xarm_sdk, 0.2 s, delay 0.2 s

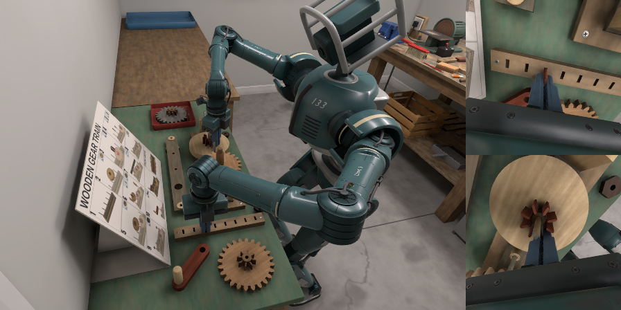R 389 -109 68, 1 0 -100, -72 -70 -1, 3. L 491 227 35, 0 0 -100, -100 0 0, 3. Base. Camera 569 712 694, -22 -74 -63, -97 25 4
right.set_servo_cartesian([388.8, -108.7, 67.7, -179.6, 0.0, -45.8])
right.set_gripper_position(23)
left.set_servo_cartesian([490.8, 226.9, 35.5, -179.8, -0.2, -90.1])
left.set_gripper_position(23)
base.move(0.0, 0.0, 0.0)

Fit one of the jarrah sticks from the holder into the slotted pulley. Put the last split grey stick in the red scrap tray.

right.set_servo_cartesian([389.0, -108.8, 129.3, -179.6, 0.0, -45.8])
right.set_gripper_position(0)
left.set_servo_cartesian([490.9, 226.9, 38.4, -179.8, -0.2, -90.1])
left.set_gripper_position(0)
base.move(0.0, -0.1, 0.0)
